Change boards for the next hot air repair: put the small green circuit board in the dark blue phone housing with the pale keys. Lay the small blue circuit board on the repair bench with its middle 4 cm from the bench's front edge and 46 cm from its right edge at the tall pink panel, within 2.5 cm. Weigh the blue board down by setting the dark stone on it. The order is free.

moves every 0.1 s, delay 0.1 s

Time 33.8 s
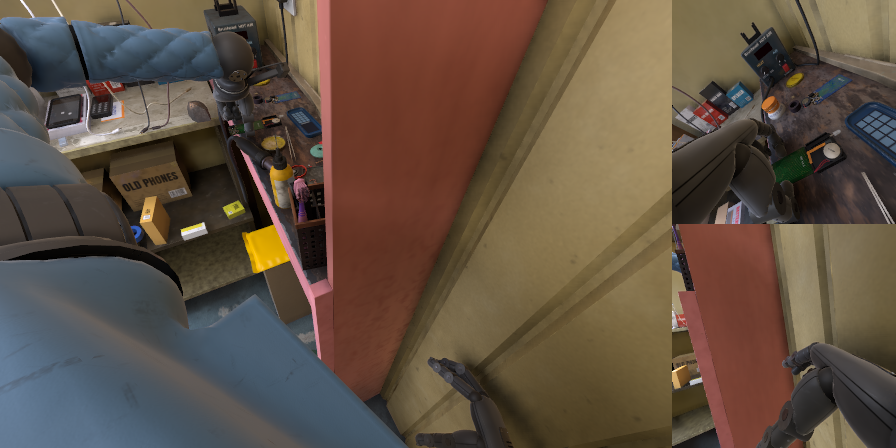C549 R539650281433560545532469589096t517487622i529606623m506607625r482607621e572612164 L446602411500600500552500414019t517478608i526430609m506456566r487459558e402535337

L499499497499500500500
L499497496m500499498r500499499
L499495497
L500492498
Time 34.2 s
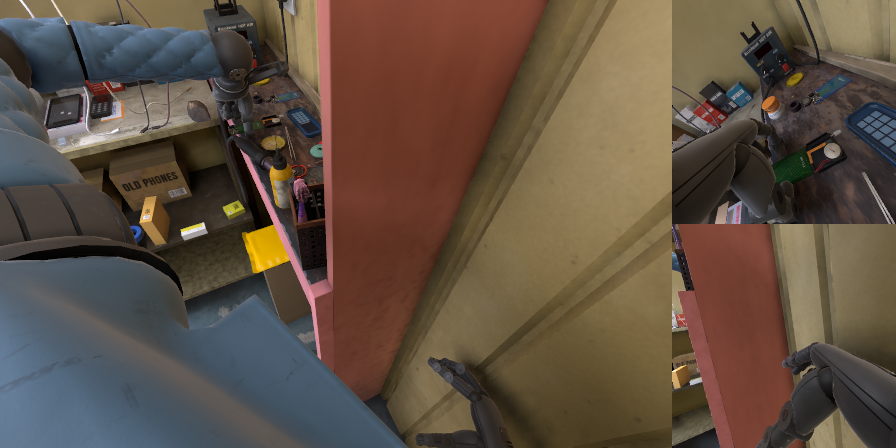C549 R539650281433560545532469589096t517487622i529606623m506607625r482607621e572612163 L446601410501600499552499414019t517479608i526431610m506455564r487458557e402536336

L500489498
L500488498
L500490498
L500493498
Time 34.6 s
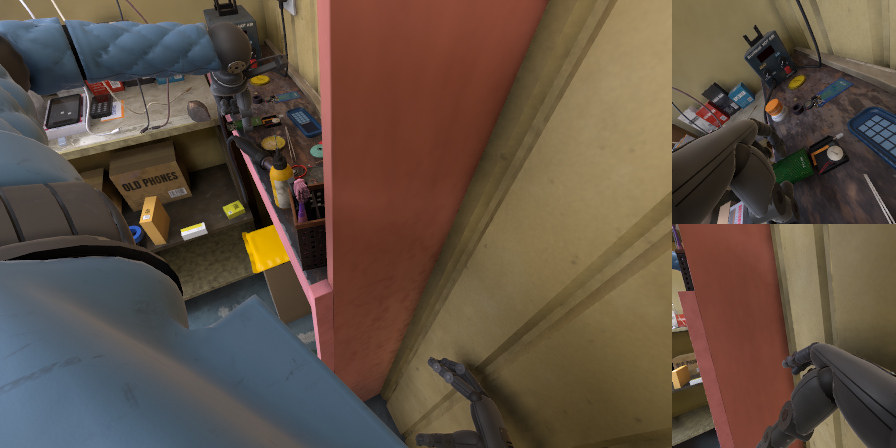C549 R539650280433560545532469589096t517487622i529606623m506607625r482607621e573612163 L446598410501600499552499414019t517479608i526431610m506455563r487458557e401536335

hold
hold
hold
L500493499
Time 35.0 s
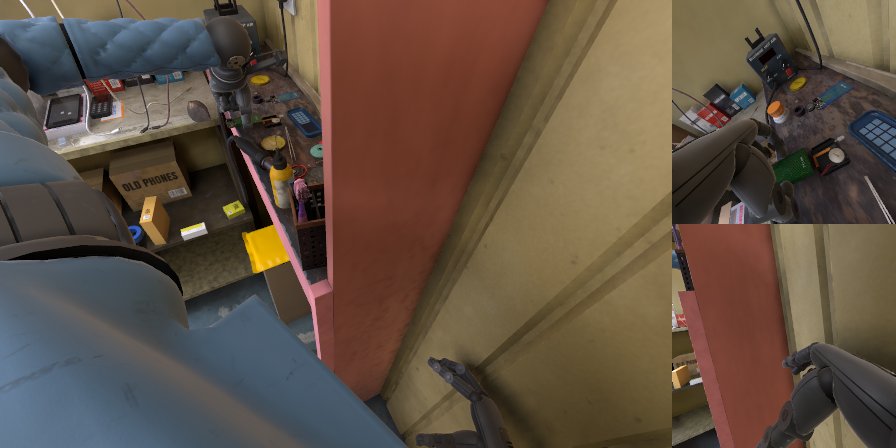C549 R539650280433560545532469589096t517487622i529606623m506607625r482607621e573612163 L446597410501600499552499414019t517479608i526431610m506455563r487458557e401536335

L500488499
L502487499500503500500
L505488499500507501500
L509491499500512501500
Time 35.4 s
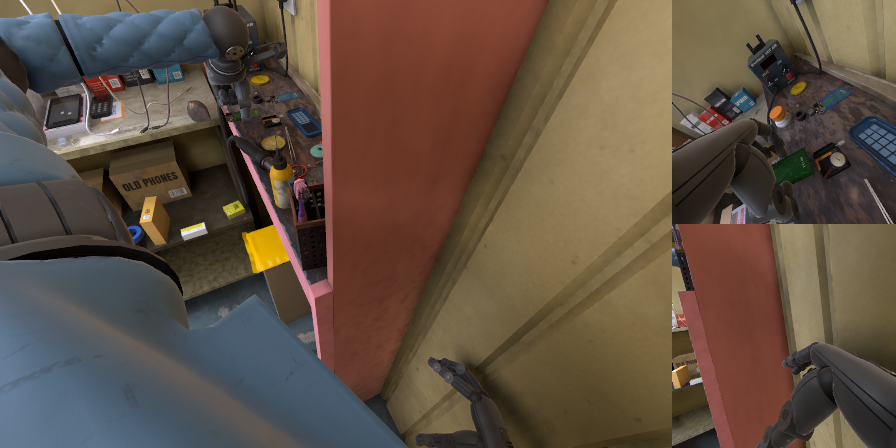C549 R539650280433560545532469589096t517487622i529606623m506607625r482607621e573612163 L447592410500600499547499412019t517479608i526431610m506455563r487458557e401537335

L512494500501515500500
L513498500501516499500
L513498500500516500500
L513498500500516500500
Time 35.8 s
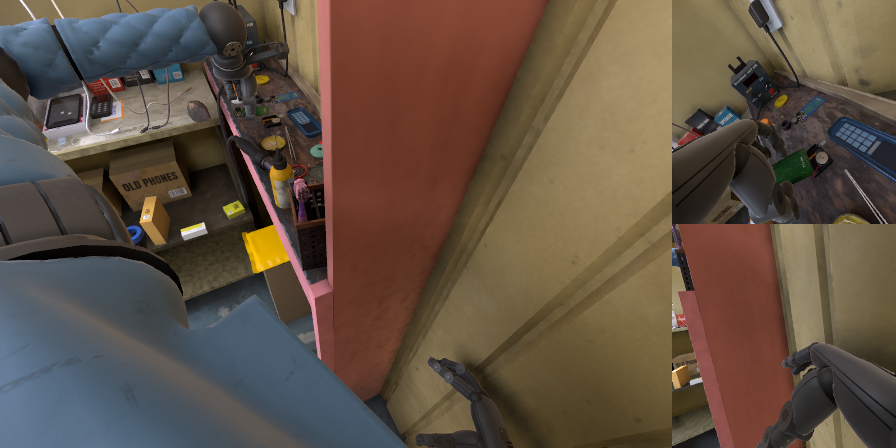C549 R539650280433560545532469589096t517487622i529606623m506607625r482607621e573612163 L453592411500600499525499403019t517479608i526431610m506455563r487458557e400539334

L513499500500516500500
L513499500500516499500
L513498500500516499500
L514498500501517500500
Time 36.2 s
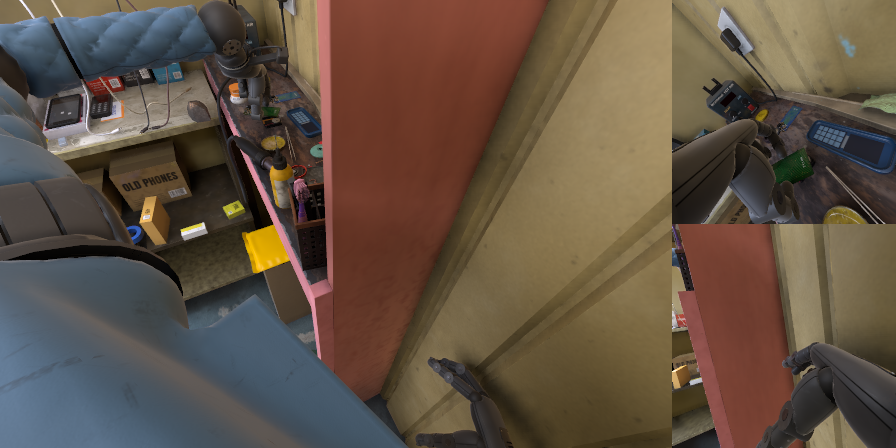C549 R539650280433560545532469589096t517487622i529606623m506607625r482607621e573612163 L459592412500600499500499400019t517479608i526431610m506455563r487458557e400538334

L514499500501517500500
L513499501500516499500
L513498501500516499500
L513498500500516500500
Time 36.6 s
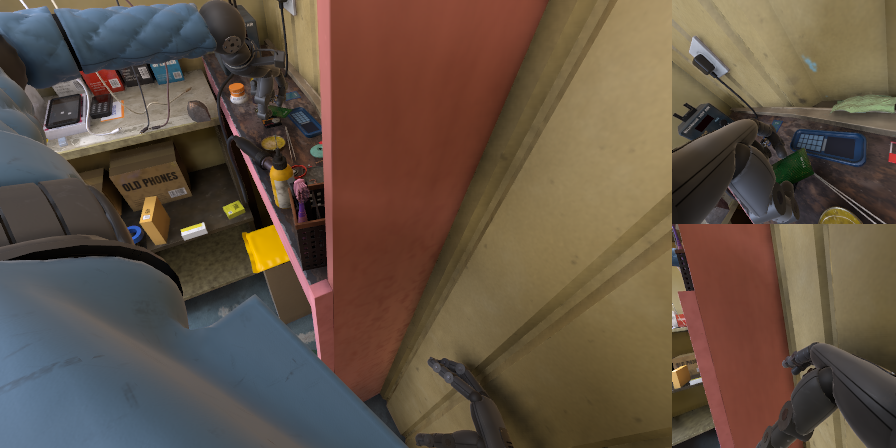C549 R539650280433560545532469589096t517487622i529606623m506607625r482607621e573612163 L465592413500600499475499403019t517479608i526431610m506455563r487458557e402534336

L513498500500516500500
L513499500500517500500
L514499500500517500500
L514498500501516499500t503491497i499510495r500499499
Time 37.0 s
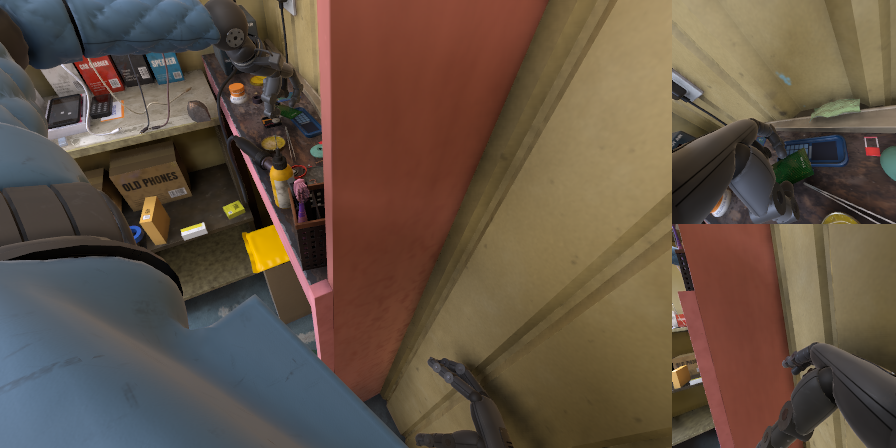C549 R539650280433560545532469589096t517487622i529606623m506607625r482607621e573612163 L471592414500600499451499413019t517479608i526431610m506455563r487458557e406529338

L513498500501516499500
L513499500500516500500
L513499500500516500500
L512498500500515500500
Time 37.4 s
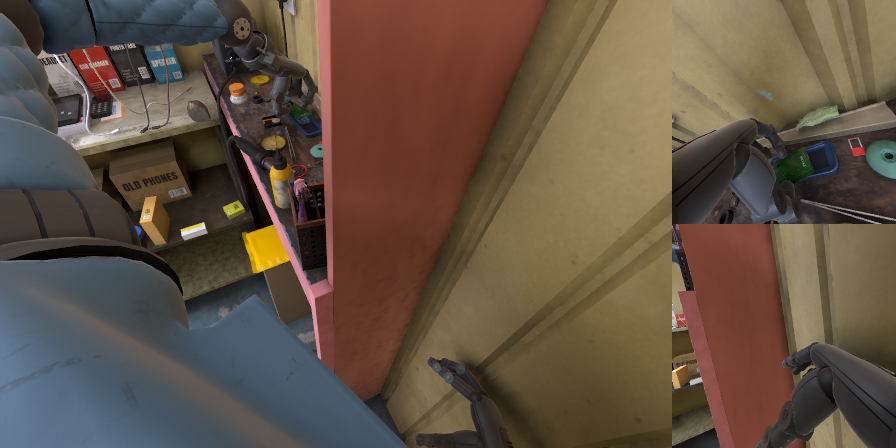C549 R539650280433560545532469589096t517487622i529606623m506607625r482607621e572612163 L477592415500600499432499427019t518479608i526431609m506455563r486457556e411526341

L510498500500513500500
L507498499501509500500
L504499498501505500500
hold
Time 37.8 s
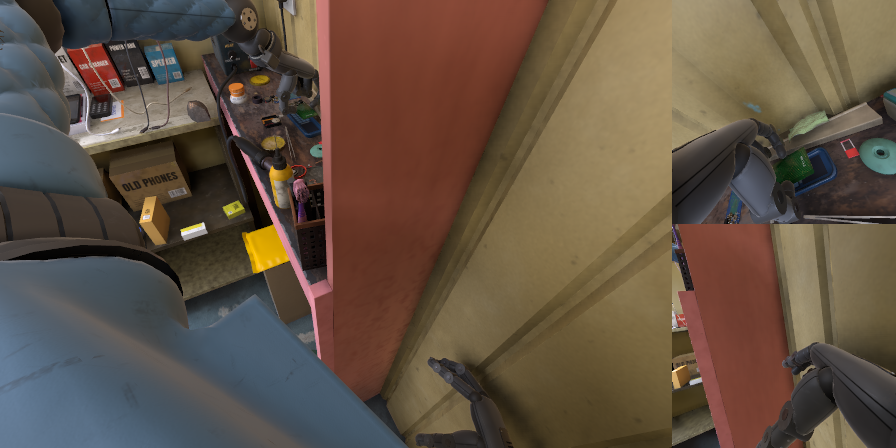C550 R539650280433560545532469589096t517487622i529606623m506607625r482607621e572612163 L480593415500600500422500438019t518479608i526431609m506455563r486457556e414526343

L500498499500501500500
L500497499
hold
hold
hold
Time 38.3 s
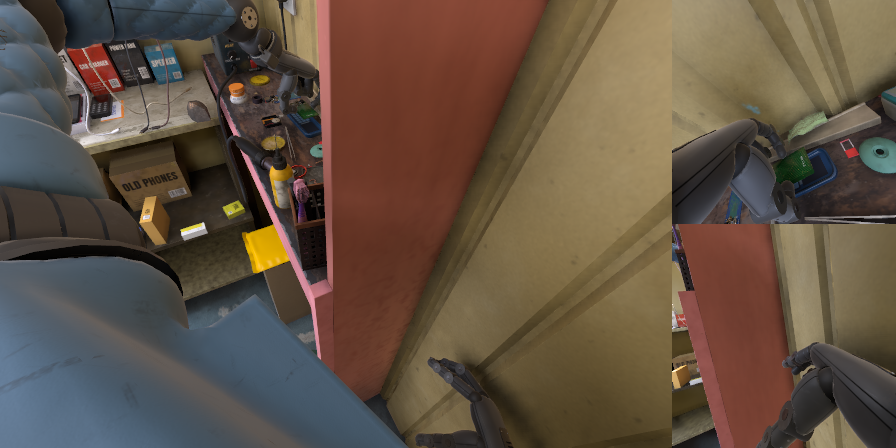C549 R539650280433560545532469589096t517487622i529606623m506607625r482607621e572612163 L480592415500600500421500438019t518479608i526431609m506455563r486457556e414526343

hold
L500503498
L500508498
L500509498
L501507498500499499500
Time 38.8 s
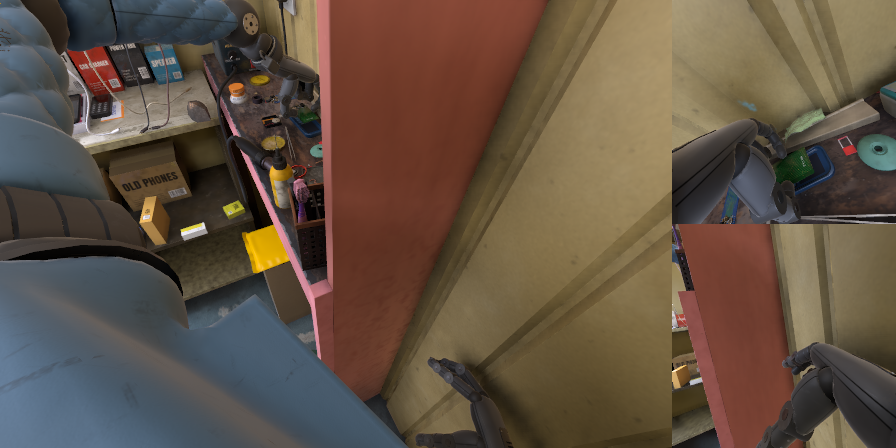C550 R539650280433560545532469589096t517487622i529606623m506607625r482607621e572612163 L480596415500600500421500438019t518479608i526431609m506455563r486457556e415527343

L501506498
L500505498500500500500
L500502498
hold
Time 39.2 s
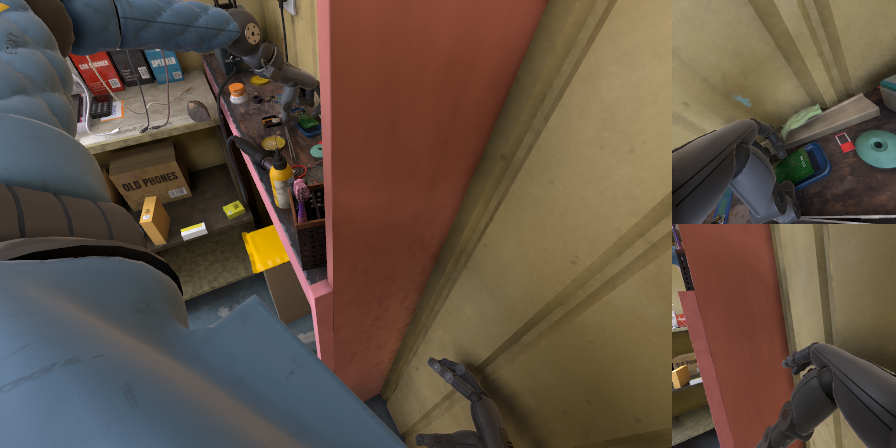C549 R539650280433560545532469589096t517487622i529606623m506607625r482607621e572612163 L480598415500600500422500438019t518479608i526431609m506455563r486457556e415528344

hold
Lt500496499i499505498
Lt500501500i500500501
Li500499500
Lt500502500i500498500
